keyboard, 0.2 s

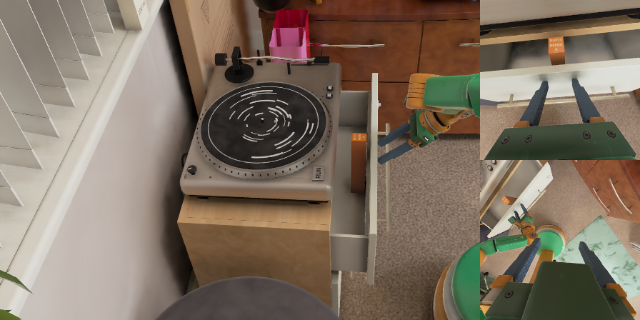R 440 696 1105, 0 100 0, 84 0 55, 80. L 219 1061 996, -71 69 12, 17 0 99, 48. Camera 1556, -10 72 69, 99 13 0

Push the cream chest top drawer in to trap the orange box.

L> a15 w3 x1
